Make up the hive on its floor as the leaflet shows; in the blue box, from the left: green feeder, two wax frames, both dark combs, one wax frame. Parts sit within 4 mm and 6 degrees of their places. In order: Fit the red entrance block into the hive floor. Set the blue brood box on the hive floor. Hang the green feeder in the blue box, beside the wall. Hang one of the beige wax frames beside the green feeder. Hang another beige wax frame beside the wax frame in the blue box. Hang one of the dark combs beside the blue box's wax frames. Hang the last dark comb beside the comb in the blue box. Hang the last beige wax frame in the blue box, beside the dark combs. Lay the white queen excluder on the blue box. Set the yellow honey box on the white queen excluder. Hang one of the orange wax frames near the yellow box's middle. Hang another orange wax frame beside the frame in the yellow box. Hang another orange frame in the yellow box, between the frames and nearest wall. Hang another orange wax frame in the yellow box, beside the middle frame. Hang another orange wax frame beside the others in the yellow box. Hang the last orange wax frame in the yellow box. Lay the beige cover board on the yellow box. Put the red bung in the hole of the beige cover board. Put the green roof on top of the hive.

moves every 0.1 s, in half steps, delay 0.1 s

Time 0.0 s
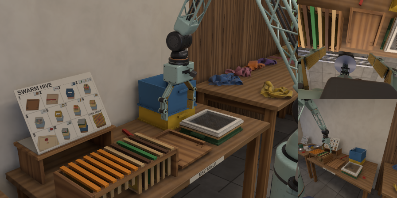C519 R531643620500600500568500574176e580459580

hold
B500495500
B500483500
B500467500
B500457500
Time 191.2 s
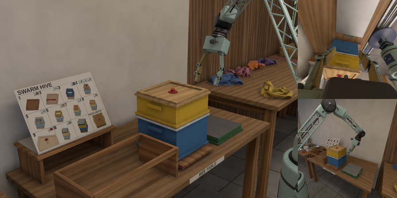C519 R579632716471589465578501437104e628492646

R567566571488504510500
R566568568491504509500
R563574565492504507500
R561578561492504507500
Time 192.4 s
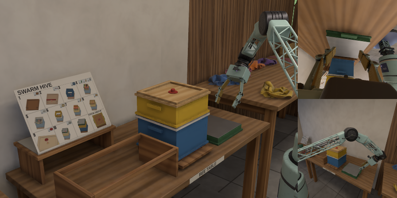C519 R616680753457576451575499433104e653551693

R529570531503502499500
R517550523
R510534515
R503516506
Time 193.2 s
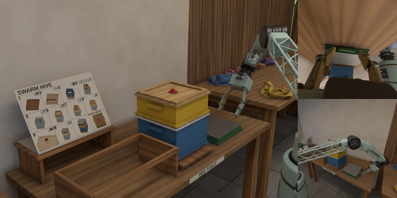C519 R622695760457576452574500433104e658569699

R493512492
R484526483
R477540474
R474546473
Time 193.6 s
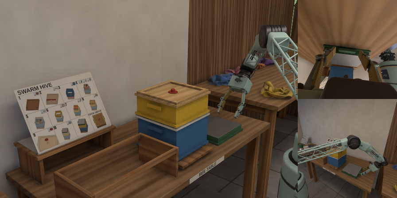C519 R620698757457576452574500433104e657569699

R478538477
R486524484
R493510492
hold
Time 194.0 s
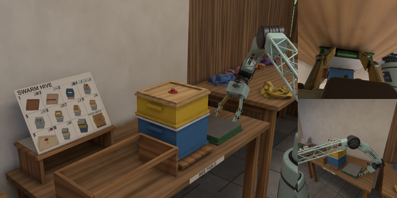C519 R616705753457576452574500433104e654570700

hold
R502500501500500500470
hold
hold
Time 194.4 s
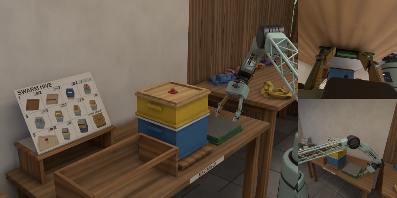C519 R616705753457577452574500433104e654569699

hold
hold
hold
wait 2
R496482498505500496500
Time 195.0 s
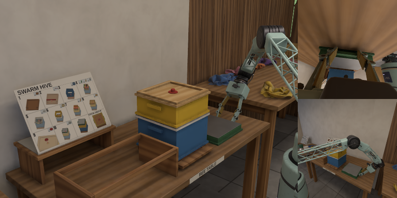C519 R616705753457576452574500433089e654569700

R494460495511500492500
R491432491516500486500
R490414488520500483500
R484406483519498481500
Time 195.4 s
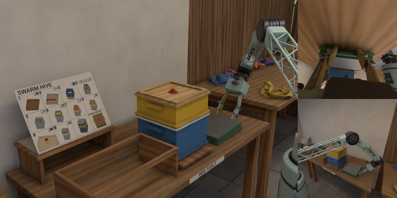C519 R615699752460581458573501432089e652557695

R480406478520498479500
R475410474520498479500
R469408468519498481500
R465410464519496481500
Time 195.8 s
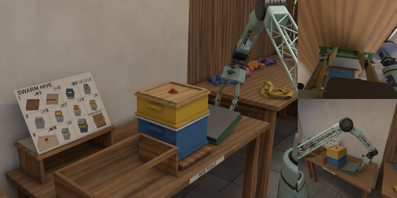C519 R612681748473592472573501432089e643528680

R460412456520496479500
R454412449521498477500
R447414443522500475500
R440420437522498475500
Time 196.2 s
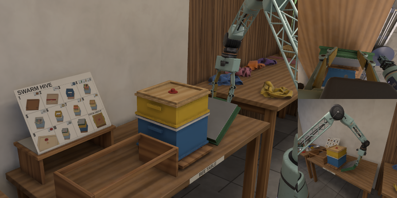C519 R605665740485598486574501432089e633504660

R434426432522498475500
R433434429524498476500
R431442425524498476500
R428448422521498477500
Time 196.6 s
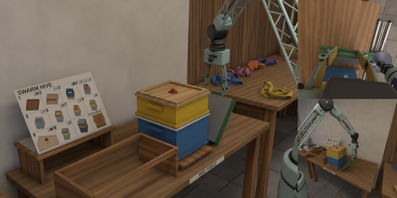C519 R593649727503600504573501432089e620487636

R428456422518500478500
R432466423517502480500
R439456432515500481500
R447432443512500486500
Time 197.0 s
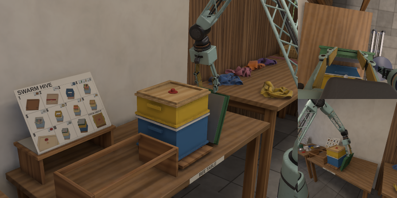C519 R577638710521594525574501433089e608478616

R465408464505502491500
R484390483501502498500
R495382497499500502500
R501380503
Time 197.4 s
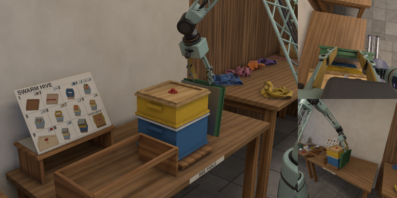C519 R569621701529590531574499433089e605473603

R501380503
R501382503
R499382502
R499382502
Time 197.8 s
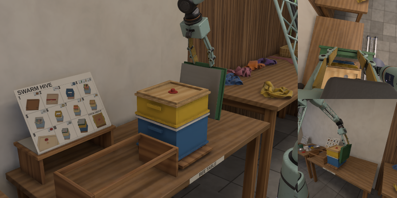C519 R569600701528591530574499433089e614467595

R499380502
R501382503
R499382502
R499384502
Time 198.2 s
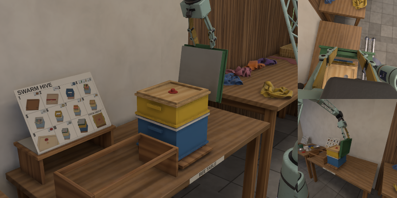C519 R569572701528591530574499433089e619464589

R500394500
R502408501
R501430503
R499454502
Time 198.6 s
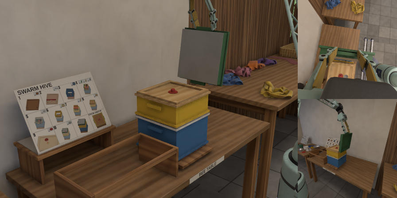C519 R569551701528591530574500433089e621462585

R499476502
hold
hold
hold
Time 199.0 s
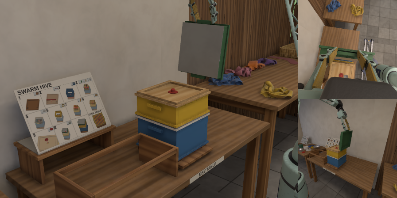C519 R569544701528591531574500433089e622462585

R497498496
R486498488
R468496474
R447494454
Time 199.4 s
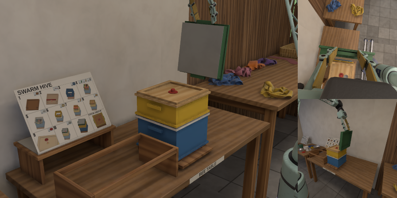C519 R568544701528591531574500433089e621462584

R429494438
R416494429
R413496425
R413496425
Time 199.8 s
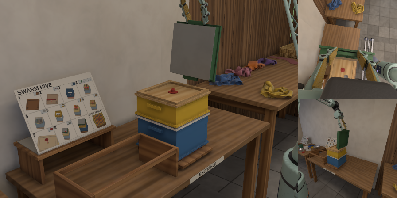C519 R557544691529590533574501433089e617462581

R415494421
R416496420
R418498416
R419498414
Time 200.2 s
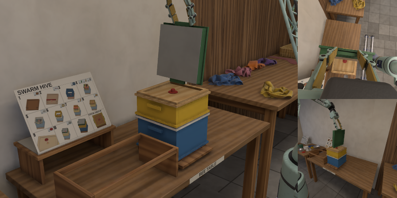C519 R539543675529590532574500433089e609463577

R419498413
R421498413
R421498413
R421500413
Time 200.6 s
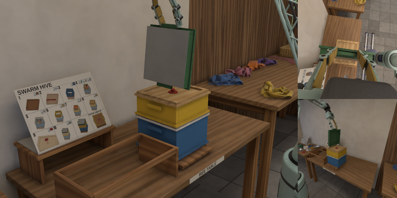C519 R521543655529590533574501433089e601465573

R421502413
R423512414
R428526422495500502500
R450556449494500503500
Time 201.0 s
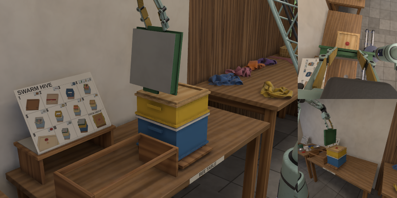C519 R505544637529590532574501433089e591468568

R483574484492500507500
R529558531488500510500
R562522567481500515500
R581504587479500518500
